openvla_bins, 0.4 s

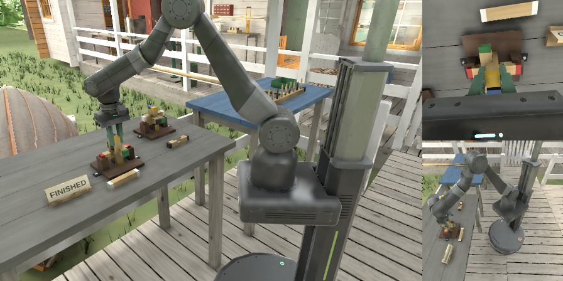R -350 1 1014, 0 90 44, -67 32 -67, 23. Base. Camera 1404, 0 -90 -44

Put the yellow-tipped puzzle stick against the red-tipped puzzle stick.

125 127 130 128 127 129 93 128 128 128
